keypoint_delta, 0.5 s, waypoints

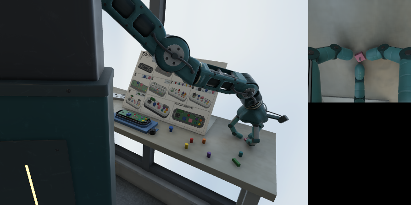R 375 374 577, 9 99 4, -90 10 -42, 26, tips 0 -21 136, 18 11 136, -19 11 137. Base. Camera 376, 2 38 92, 100 -6 0

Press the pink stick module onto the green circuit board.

R500500500490500495511498505t500506500i496498501m505497500
